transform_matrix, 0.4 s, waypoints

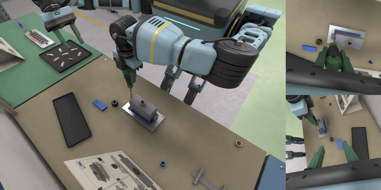R 503 -261 1166, 6 66 -75, 100 -9 1, 49. L 425 -49 1052, 0 0 -100, 3 100 0, 33. Base. Camera 731 288 1504, -47 -41 -78, -65 76 -1
right matrix: 0.060 0.996 0.063 0.503 0.750 -0.086 0.655 -0.261 0.658 0.008 -0.753 1.166; gripper: 0.049
left matrix: -0.999 0.033 0.001 0.425 0.033 0.999 0.002 -0.049 -0.001 0.002 -1.000 1.052; gripper: 0.033
base: 0.000 0.000 0.000

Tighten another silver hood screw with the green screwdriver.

right matrix: 0.059 0.996 0.063 0.503 0.750 -0.086 0.656 -0.261 0.658 0.008 -0.753 1.166
left matrix: -0.789 0.614 -0.006 0.425 0.614 0.789 0.007 -0.048 0.009 0.002 -1.000 1.052; gripper: 0.000
